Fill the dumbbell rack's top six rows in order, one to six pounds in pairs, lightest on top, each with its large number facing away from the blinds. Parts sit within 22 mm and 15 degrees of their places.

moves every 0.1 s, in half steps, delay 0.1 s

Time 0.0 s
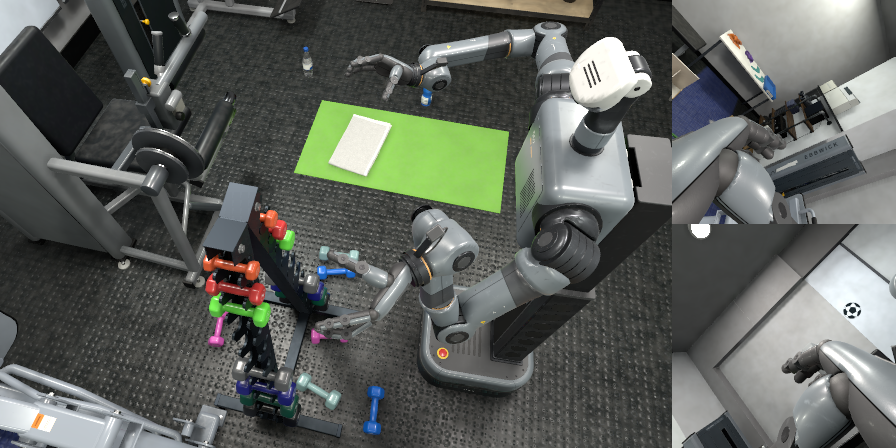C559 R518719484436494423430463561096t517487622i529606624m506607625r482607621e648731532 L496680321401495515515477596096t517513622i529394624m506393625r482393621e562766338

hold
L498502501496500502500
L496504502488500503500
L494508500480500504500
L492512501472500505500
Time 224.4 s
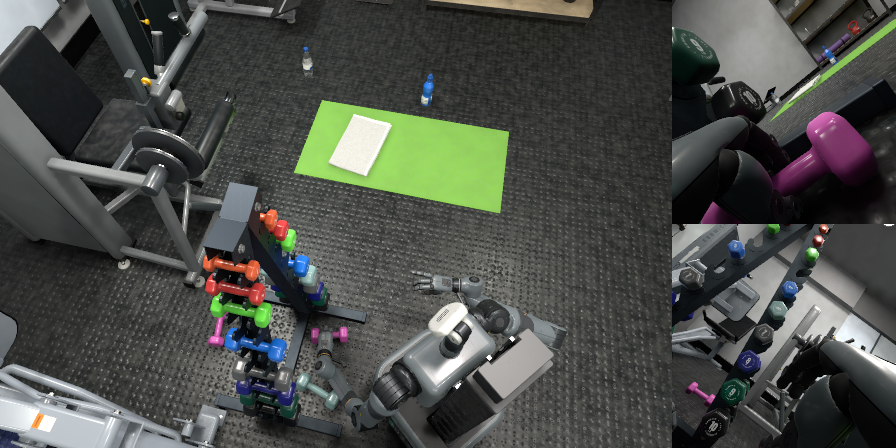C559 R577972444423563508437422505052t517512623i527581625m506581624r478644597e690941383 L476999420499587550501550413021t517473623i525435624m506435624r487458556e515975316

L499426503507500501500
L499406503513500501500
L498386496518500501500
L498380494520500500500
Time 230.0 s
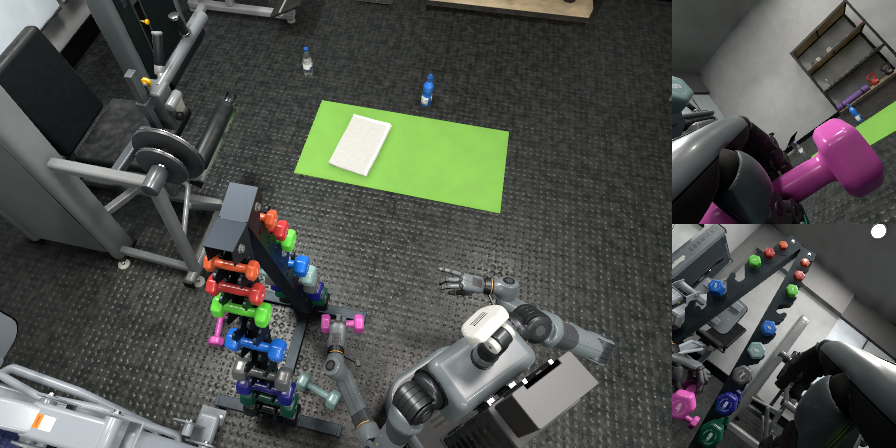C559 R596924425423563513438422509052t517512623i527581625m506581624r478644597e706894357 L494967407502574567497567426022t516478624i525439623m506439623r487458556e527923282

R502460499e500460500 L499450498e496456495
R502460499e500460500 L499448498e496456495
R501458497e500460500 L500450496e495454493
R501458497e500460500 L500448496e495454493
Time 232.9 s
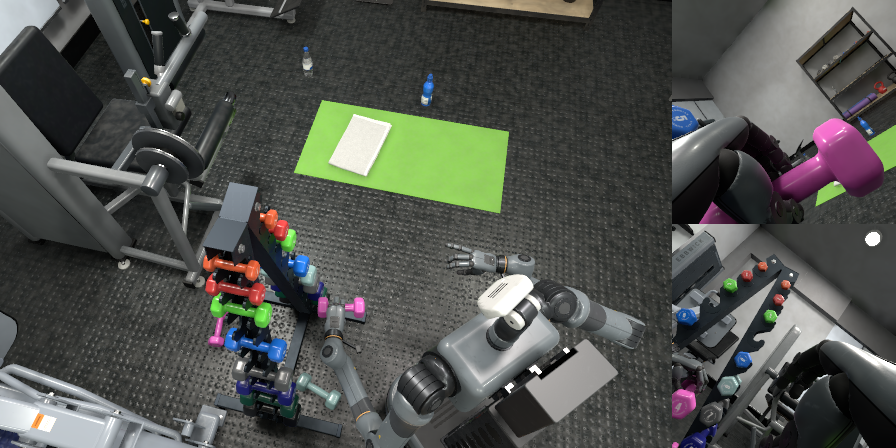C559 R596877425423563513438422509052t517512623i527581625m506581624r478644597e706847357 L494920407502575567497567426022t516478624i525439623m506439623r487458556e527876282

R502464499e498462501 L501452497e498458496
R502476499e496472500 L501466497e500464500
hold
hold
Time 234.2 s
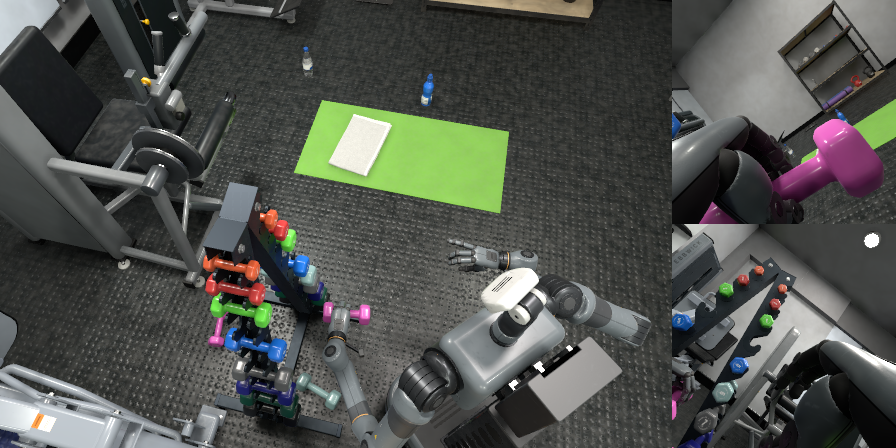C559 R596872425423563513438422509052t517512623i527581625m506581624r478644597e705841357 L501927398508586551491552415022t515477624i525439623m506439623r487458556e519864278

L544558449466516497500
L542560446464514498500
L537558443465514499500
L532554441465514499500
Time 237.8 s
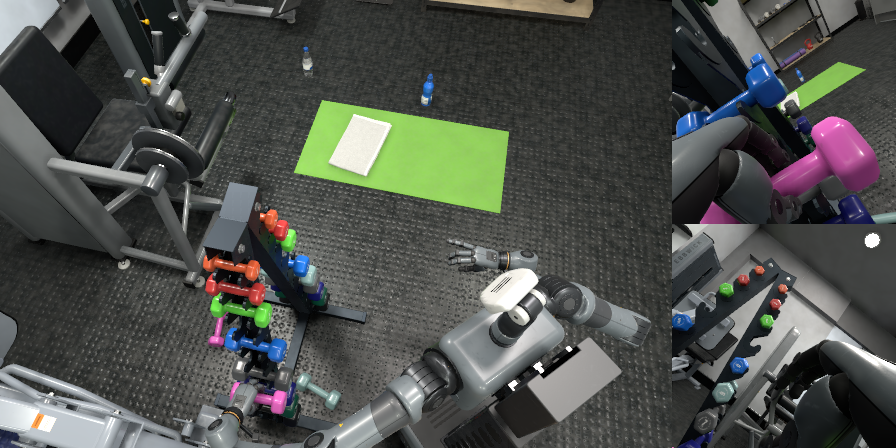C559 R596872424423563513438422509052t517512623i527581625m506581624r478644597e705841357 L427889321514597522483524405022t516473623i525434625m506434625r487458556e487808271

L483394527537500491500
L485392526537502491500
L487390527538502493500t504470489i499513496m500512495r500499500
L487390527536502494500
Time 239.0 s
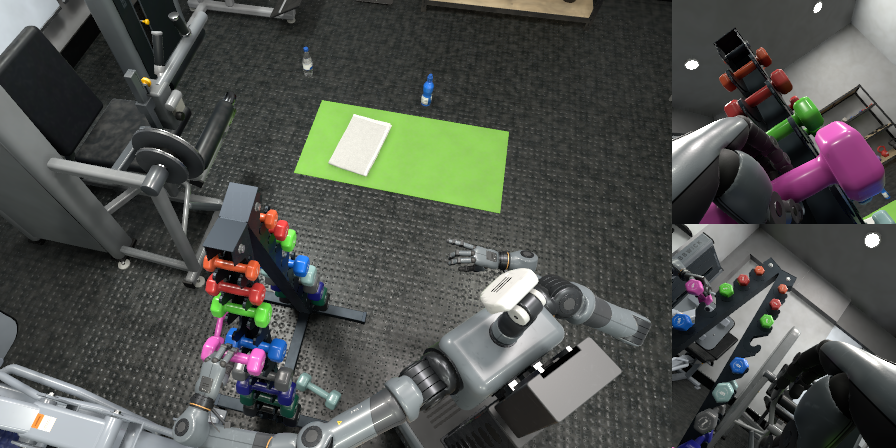C559 R596872425423563513438422509052t517512623i527581625m506581624r478644597e705841357 L418835338528558577488581443022t514477624i525439624m506438624r486457556e484813277

hold
Li499511496m500510495
L504488500
L512490519499500498500
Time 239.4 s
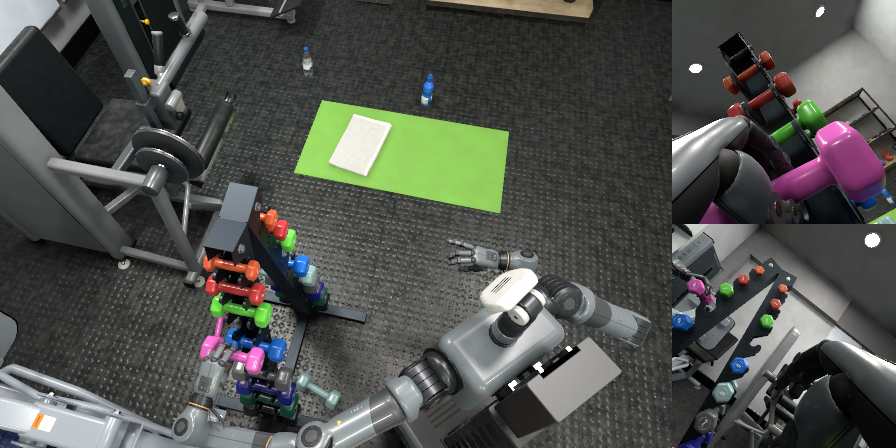C559 R596872424423563513438422509052t517512623i527581625m506581624r478644597e705841357 L418835339528557577489582443022t514477624i525439624m506438623r486457556e484813277

L518494538
L523496551498498496500
L524496557
L522496554499498498500
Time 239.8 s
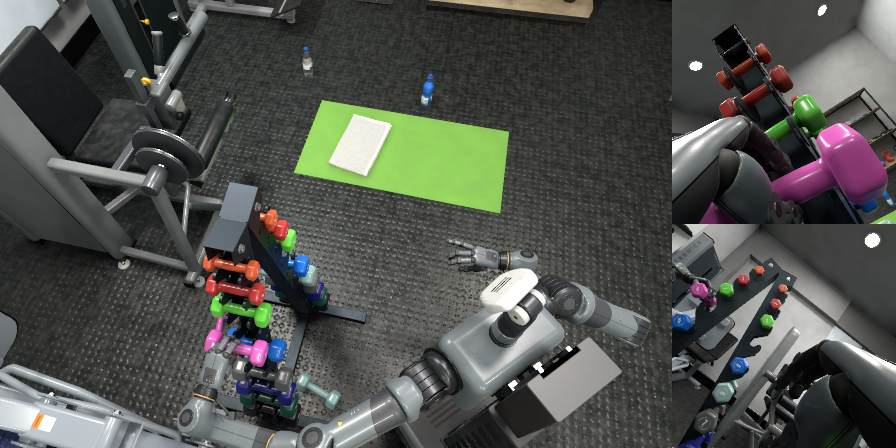C559 R596872425423563513438422509052t517512623i527581625m506581624r478644597e705841357 L422837348529557577491582443022t514478624i525440624m506439623r486457556e485811275

L517498547
L514502538500500500500
L511506532
L508508525
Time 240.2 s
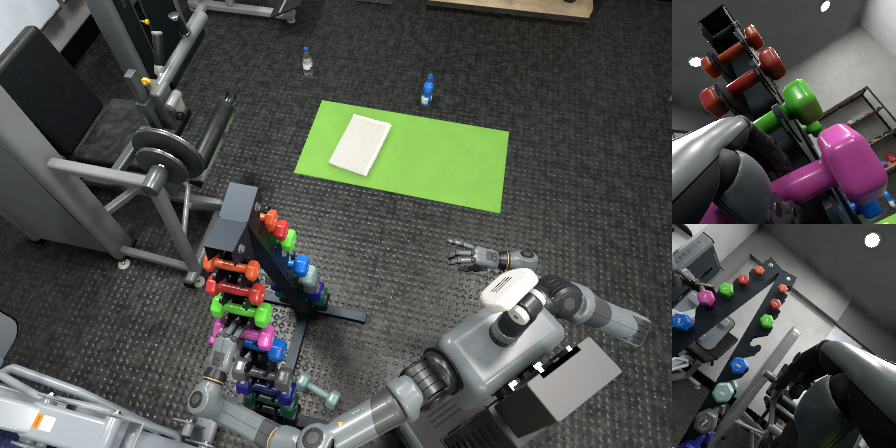C559 R596872425423563513438422509052t517512623i527581625m506581624r478644597e705841357 L425839358529557577492582443022t514478624i525440624m506439623r486457556e484813276

L508510518
L506514510
L505514507
L503512503
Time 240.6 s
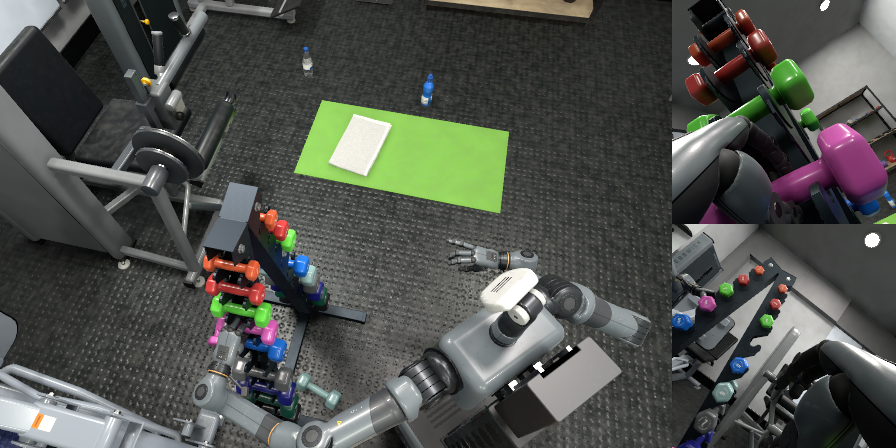C559 R596872425423563513438422509052t517512623i527581625m506581624r478644597e705841357 L426844362529557577492582443022t514478624i525440624m506439623r486457556e484817278

L504510500
L504502498
hold
hold
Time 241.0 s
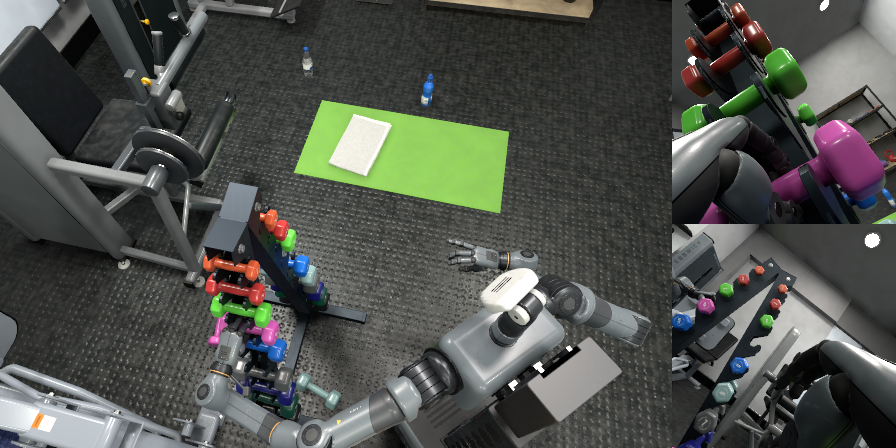C559 R596872424423563513438422509052t517512623i527581625m506581624r478644597e705841357 L426847363529556577492582443022t514478624i525440624m506439623r486457556e483818279

hold
L501490497
hold
hold
hold
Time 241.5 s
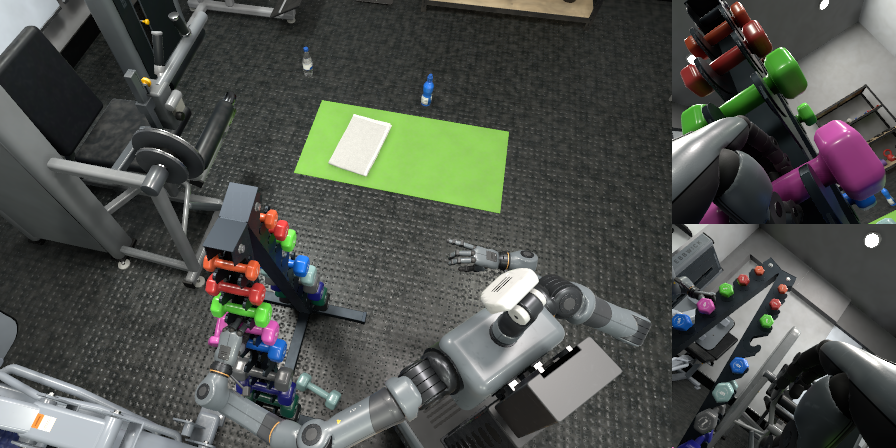C559 R596872425423563513438422509052t517512623i527581625m506581624r478644597e705841357 L426847363529557577492582443022t514478624i525440624m506439623r486457556e483818279

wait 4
L504496498t503475494i500507498m500507498
Lt501493499i500502499m500502499
Lt500501500i500499500m500499500
L502498499t500501500i500499500
Lt501500500i500498500m500498500
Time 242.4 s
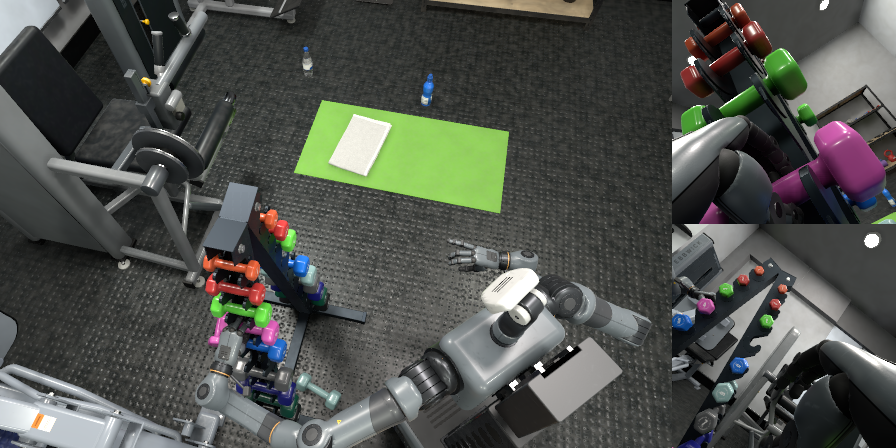C559 R596872425423563513438422509052t517512623i527581625m506581624r478644597e705841357 L426846363529557577492582443027t514482624i525439624m506439623r486457556e483818279

Lt501500499i500497500m500497500
R500500500 Lt501502499i501492500m500493500r500501502
Lt502506499i501486501m500487501r500502506
Lt503507499i501485501m500486501r500503507
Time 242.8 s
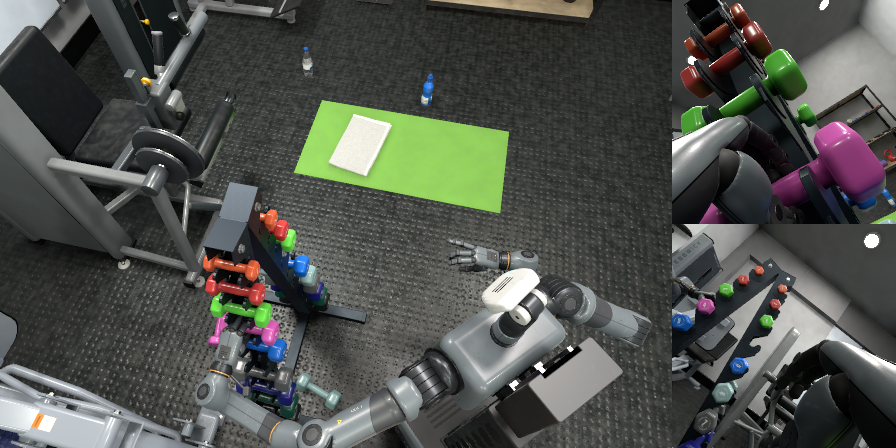C559 R596872424423563513438422509052t517512623i527581625m506581624r478644597e705841357 L426847363529557577492582443037t515484623i526431624m506431623r487458559e483818279

Lt502503500m500490501r500502506
Lt501499500r500501504
Lr500500503
Li500499500
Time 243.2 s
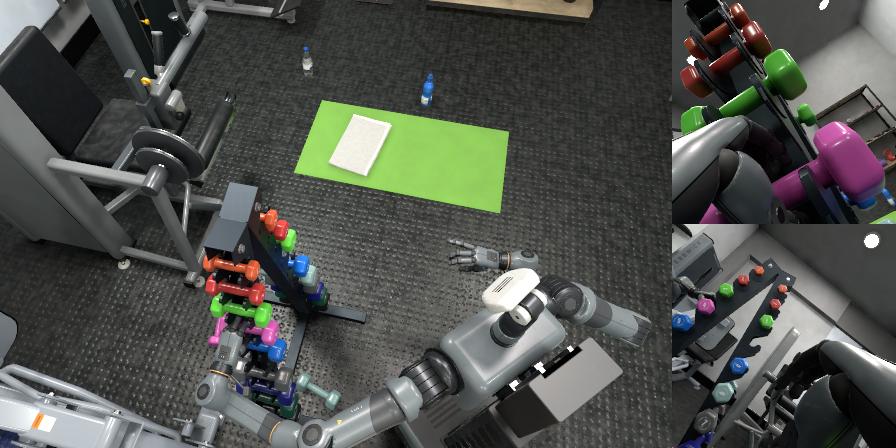C559 R596872424423563513438422509052t517512623i527581625m506581624r478644597e705841357 L426847363529557577492582443049t517487623i526421625m506421624r487460565e483818279

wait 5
L501502502m500499500
hold
L500500500
hold
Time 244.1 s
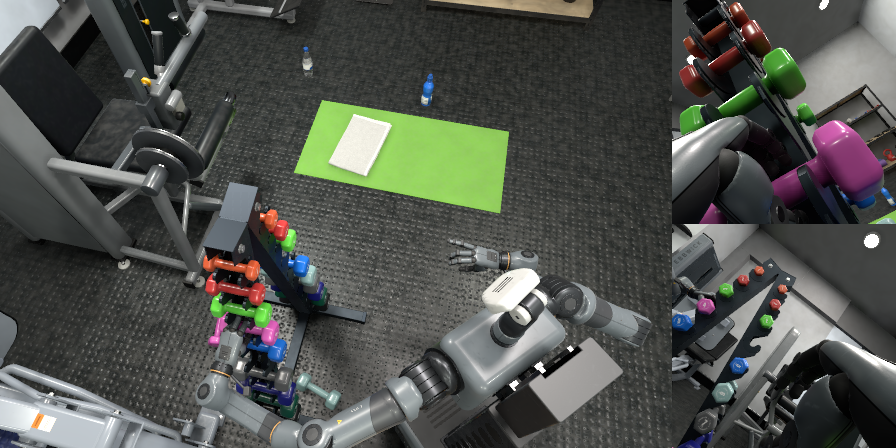C559 R596872424423563513438422509052t517512623i527581625m506581624r478644597e705841357 L426847363529557577492582443049t517486623i527421625m506421624r487460566e483818279

hold
L497496488
L491488473
L484480450
L479476433
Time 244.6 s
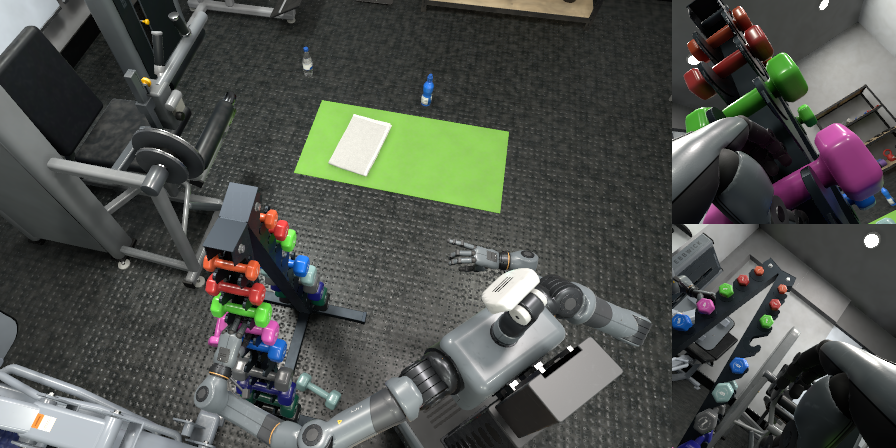C559 R596872424423563513438422509052t517512623i527581625m506581624r478644597e705841357 L425845359529557577492582443049t517486623i527421625m506420624r487460566e484817278

L481484417498502501500
L488502410493504503500
L506530420483508507500
L526560442477512512500
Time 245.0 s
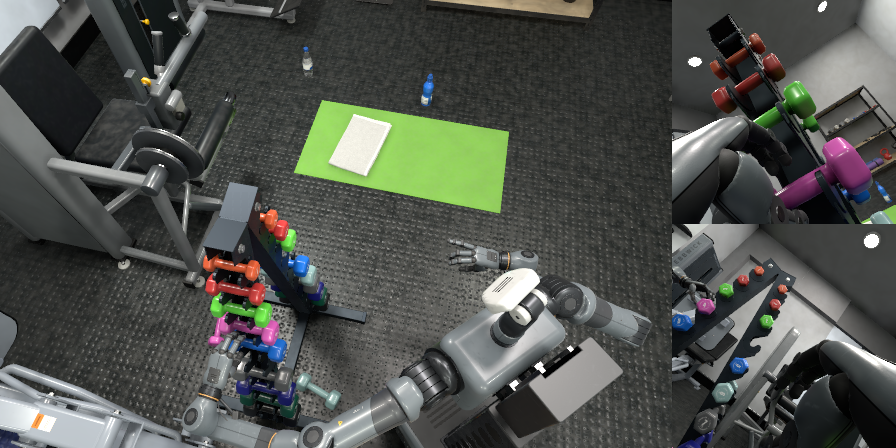C559 R596872424423563513438422509052t517512623i527581625m506581624r478644597e705841357 L421843343529559575490580441049t517486623i527421625m506420624r487460566e484815276

L539580458471514514500
L541586463469514513500
L542586461469514513500
L542586461471514514500
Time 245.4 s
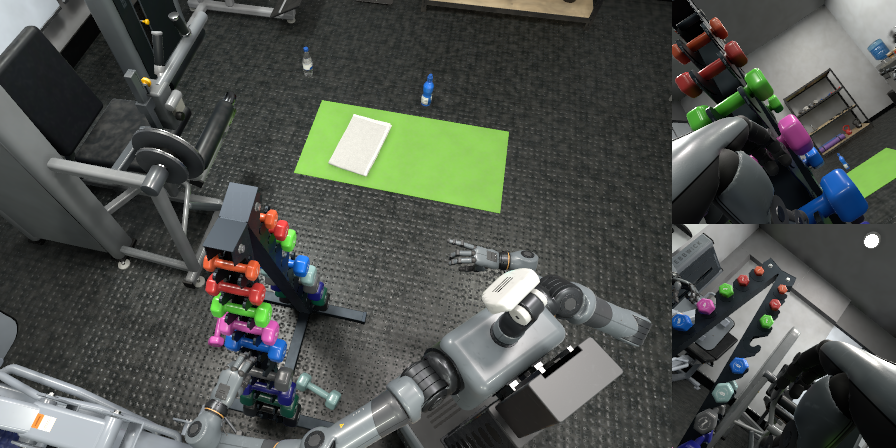C559 R596872424423563513438422509052t517512623i527581625m506581624r478644597e705841357 L428859332529575560477566428049t517486623i527421625m506420624r487460566e486813273

L543584463471512514500
L541584463469512515500
L542584465469514515500
L544584466471516514500
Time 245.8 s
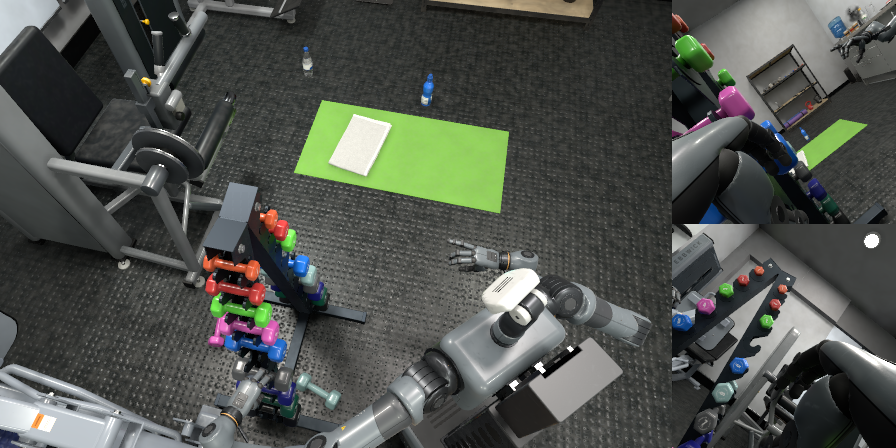C559 R596872424423563513438422509052t517512623i527581625m506581624r478644597e705841357 L437878323525589539464546419049t517486623i527421625m506420624r487460566e488808269

L547586467472516516500
L549586471473516518500
L552580478476518521500
L555574486479520522500
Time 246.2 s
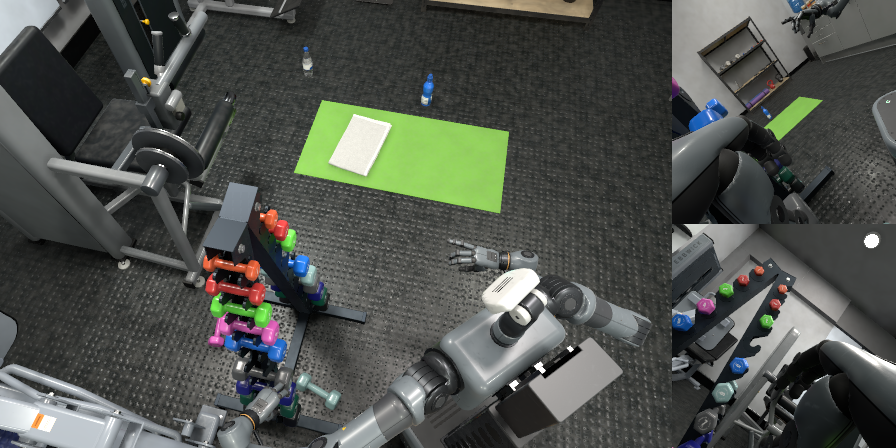C559 R596872424423563513438422509052t517512623i527581625m506581624r478644597e705841357 L447898315517597517450523417049t517486623i527421625m506420624r487460566e489805267

L558566498484524524500
L556556509490526524500
L557546517495526524500
L556536524498528522500
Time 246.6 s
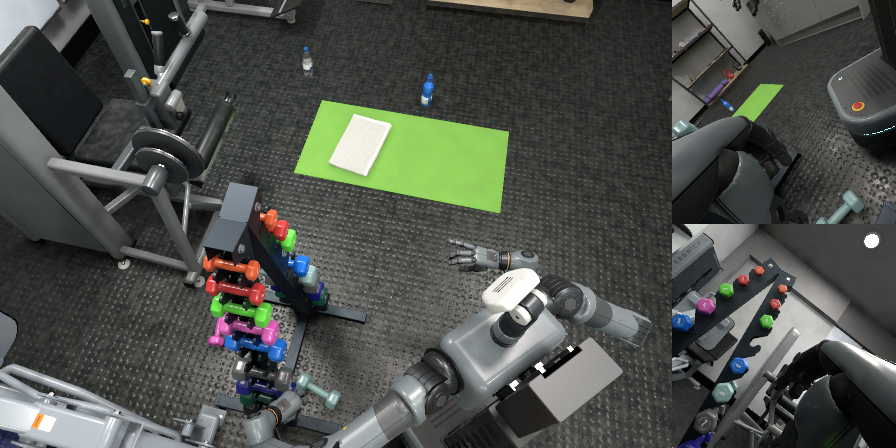C559 R596872424423563513438422509052t517512623i527581625m506581624r478644597e705841357 L459912313501600503434503425049t517486623i527421625m506420624r487460566e490802267

L556530531503528523500
L554524536505528522500
L554518540508528520500
L554512547511528521500
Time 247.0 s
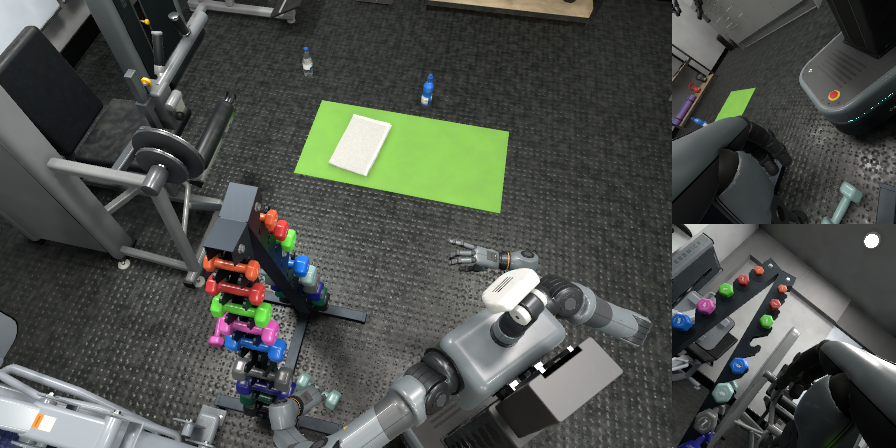C559 R596872424423563513438422509052t517512623i527581625m506581624r478644597e705841357 L471920321483598507419490442049t517486623i527421625m506420624r487460566e490800267

L557506554513528521500
L557498563516526517500
L554486573521524513500
L552474578525520507500
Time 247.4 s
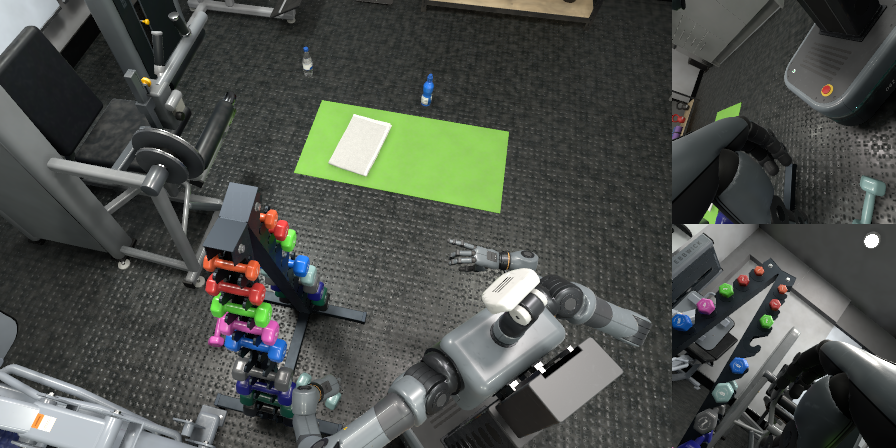C559 R596872424423563513438422509052t517512623i527581625m506581624r478644597e705841357 L481921332473594519412484456049t517486623i527421625m506420624r487460566e490801266

L547464582526516504500
L543458582526512500500
L536452582527510497500
L535450583528508495500
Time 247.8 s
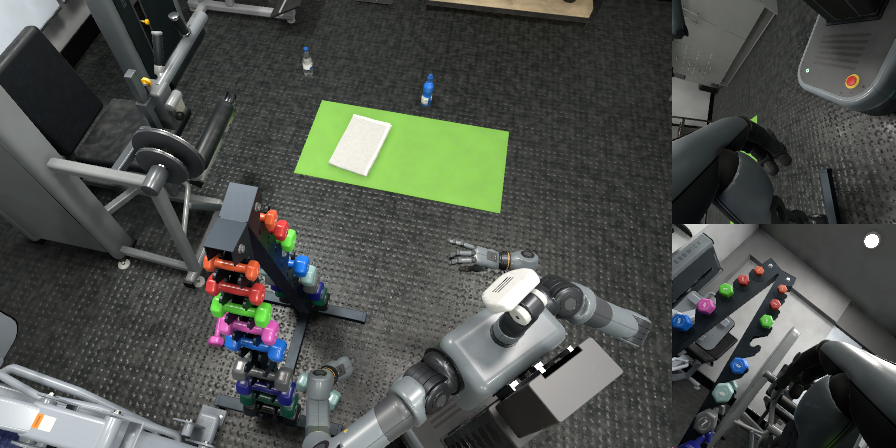C559 R596872424423563513438422509052t517512623i527581625m506581624r478644597e705841357 L493912352473587542407488466049t517486623i527421625m506420624r487460566e491806265

L532448582527506493500
L531448580527506493500
L529446579527506493500
L529444581527506493500
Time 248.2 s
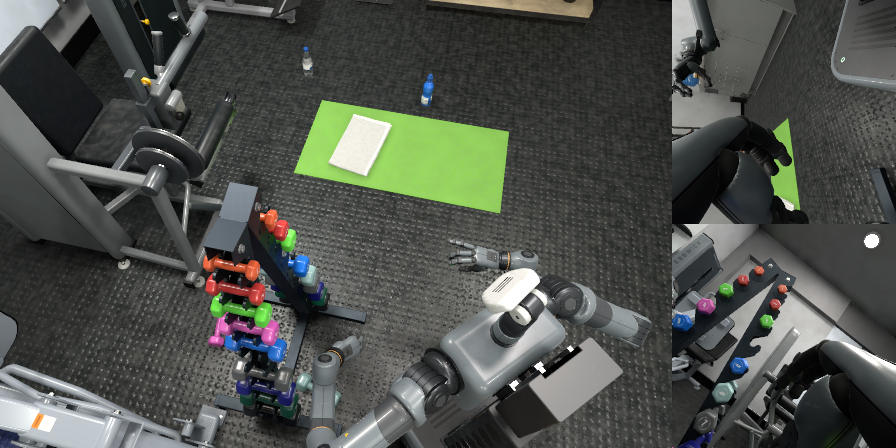C559 R596872424423563513438422509052t517512623i527581625m506581624r478644597e705841357 L500901370480577560405499469049t517486623i527421625m506420624r487460566e491814265

L531442580529506492500
L530442576528504490500
L530438572528504490500
L531432569527506491500
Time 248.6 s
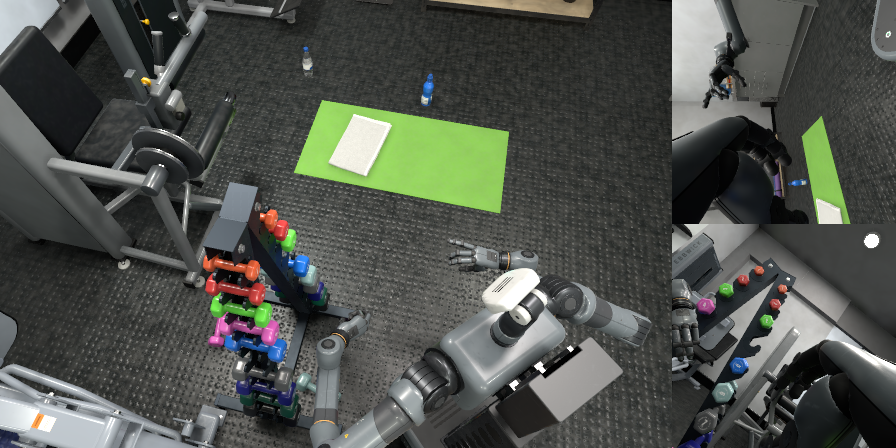C559 R596872424423563513438422509052t517512623i527581625m506581624r478644597e705841357 L507888388487564575404511473049t517486623i527421625m506420624r487460566e492824268

L529428564527506491500
L529422559528506490500
L528418551528506490500
L527414545526504489500
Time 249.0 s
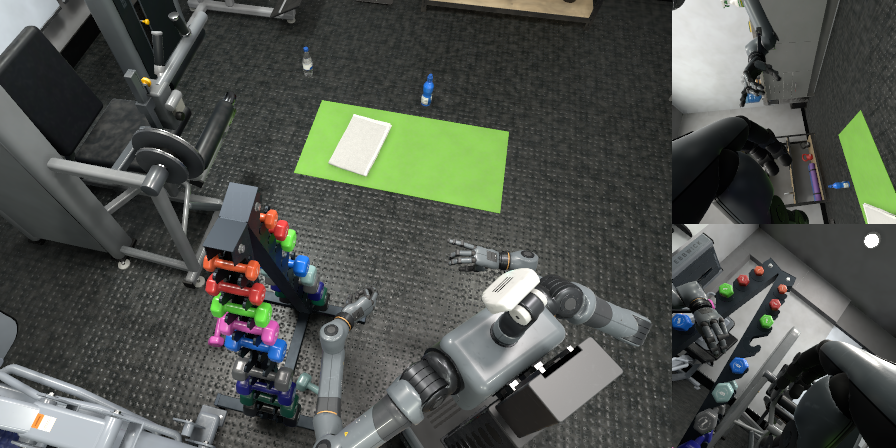C559 R596872425423563513438422509052t517512623i527581625m506581624r478644597e705841357 L513873400493551586404521480049t517486623i527421625m506420624r487460566e492831272

L526410541525504487500
L526408537525506487500
L525408533526506489500
L526406530526506489500
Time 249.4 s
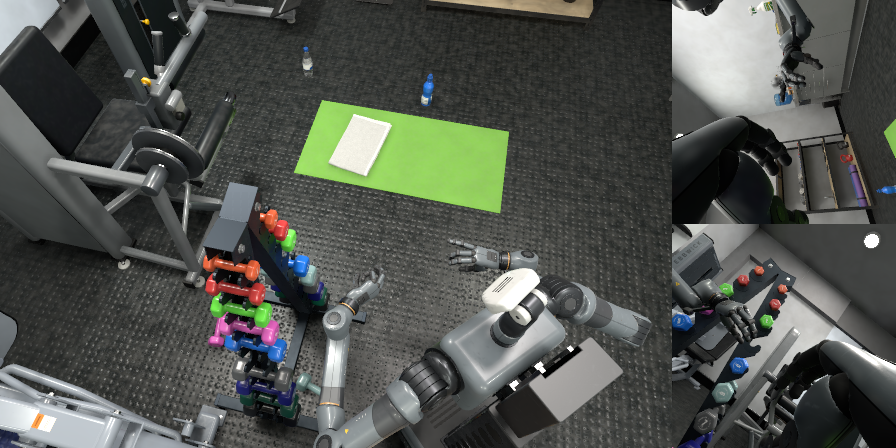C559 R596872424423563513438422509052t517512623i527581625m506581624r478644597e705841357 L520851411502532595406534490049t517486623i527421625m506420624r487460566e492840278

L525406529525506487500
L524406527525506487500
L523404525525506487500
L524404522523506488500
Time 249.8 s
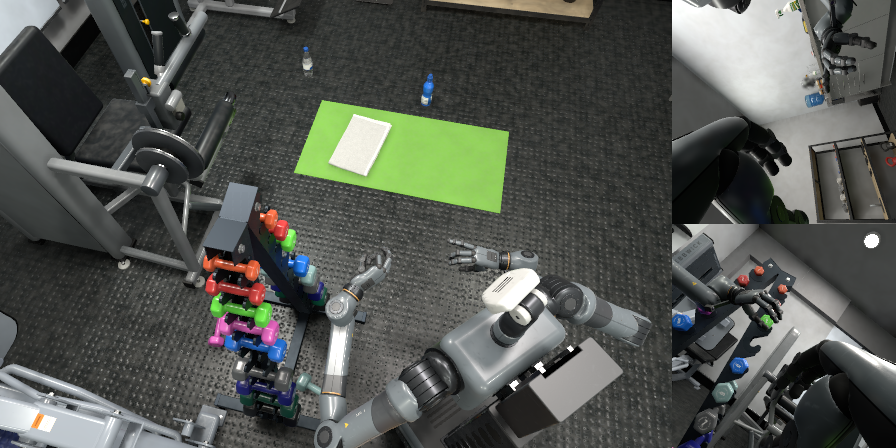C559 R596872424423563513438422509052t517512623i527581625m506581624r478644597e705841357 L525829417508513599410543502049t517486623i527421625m506420624r487460566e492847287

L525404518523506488500
L524402516525506487500
L524402512527506487500
L526404504527508487500
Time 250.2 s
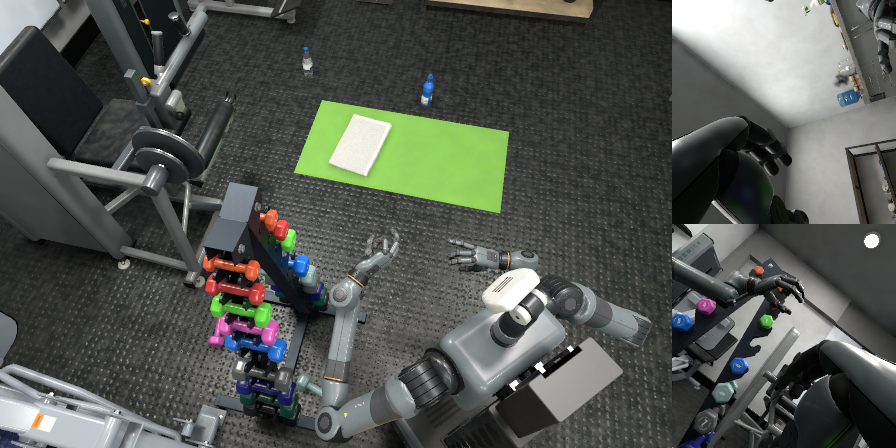C559 R596872424423563513438422509052t517512623i527581625m506581624r478644597e705841357 L530810421513497599414549512049t517486623i527421625m506420624r487460566e492851295

L524402494527510487500
L524402486527510487500
L523406477527512487500
L524406468527512487500
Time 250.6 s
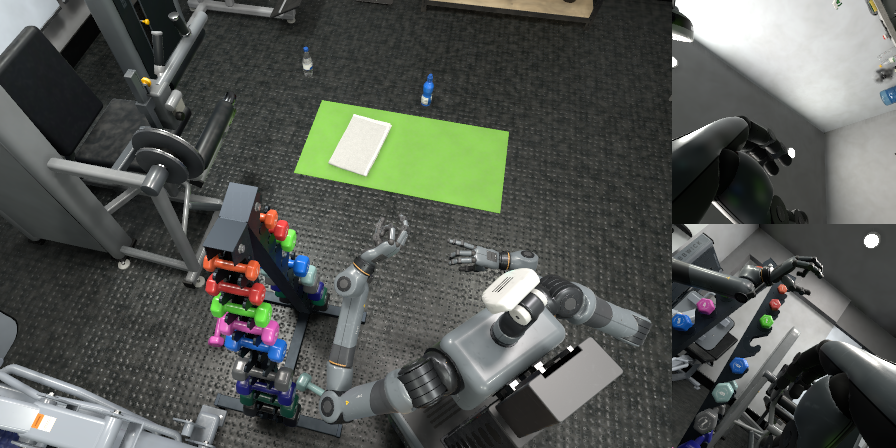C559 R596872424423563513438422509052t517512623i527581625m506581624r478644597e705841357 L535789420518477596420553528049t517486623i527421625m506420624r487460566e495856307

L521410463527514487500
L523412456527514487500
L523414451527514487500
L522414448528514488500
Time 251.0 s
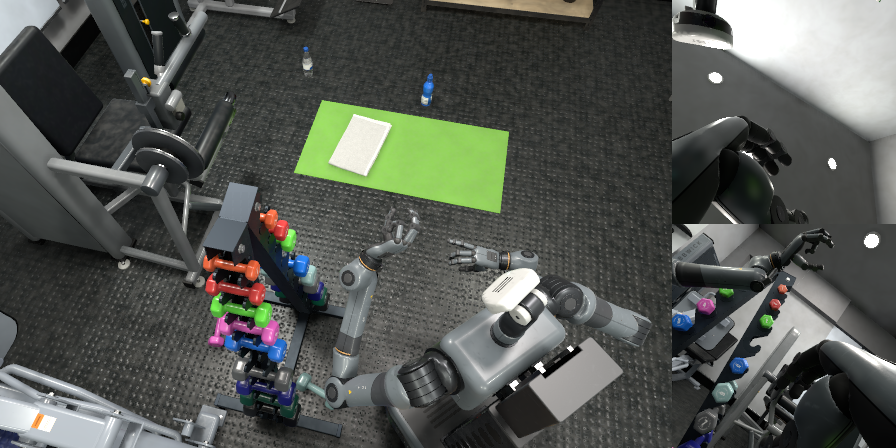C559 R596872424423563513438422509052t517512623i527581625m506581624r478644597e705841357 L541768412524456587429553546049t517486623i527421625m506420624r487460566e498859319

L521414446528514488500
L519416447525514487500
L520418448525516487500
L522418448527516487500
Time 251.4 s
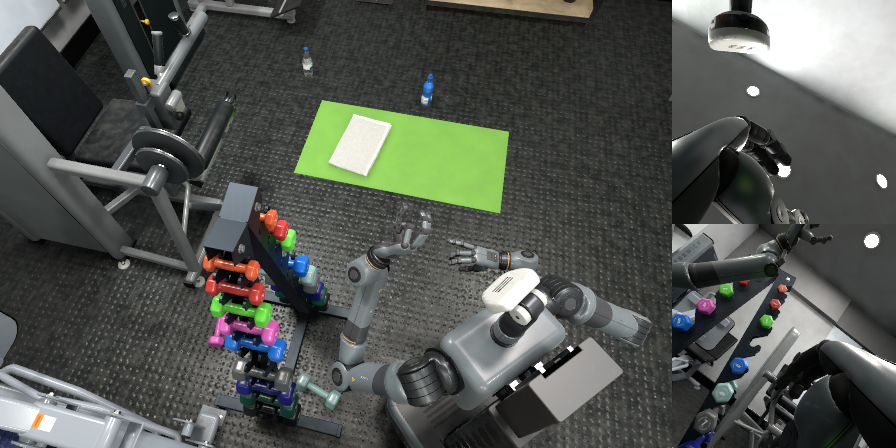C559 R596872424423563513438422509052t517512623i527581625m506581624r478644597e705841357 L546747398528436572441548565049t517486623i527421625m506420624r487460566e504859335

L523418447528514488500
L523418445526514489500
L520420448523514488500
L518428454521512489500
